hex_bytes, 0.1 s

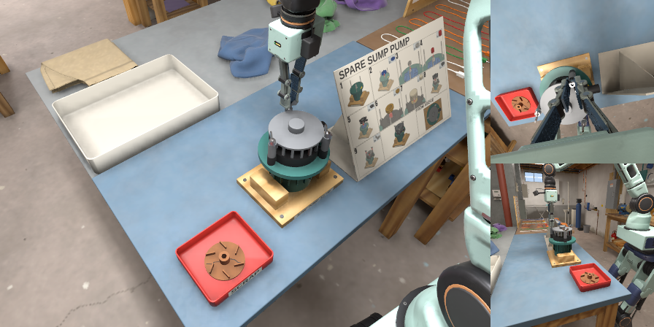R 88 492 613, -1 100 1, 78 0 63, 12. Base. Camera 724, -2 76 65, 100 3 0

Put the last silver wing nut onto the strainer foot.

8007FE81D800800800F0E800800800
